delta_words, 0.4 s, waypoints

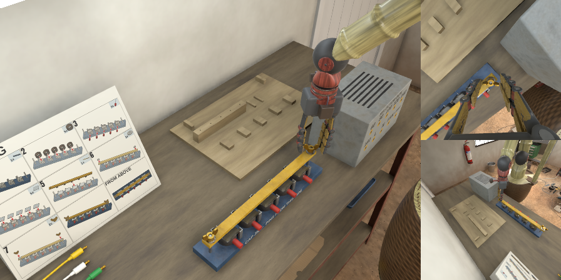R 278 789 848, 0 100 0, 99 0 11, 48. Base. Camera 1740, 0 67 74, 100 0 0

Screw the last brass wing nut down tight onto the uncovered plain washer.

R right 0 ccw 43 close 39 B500500500
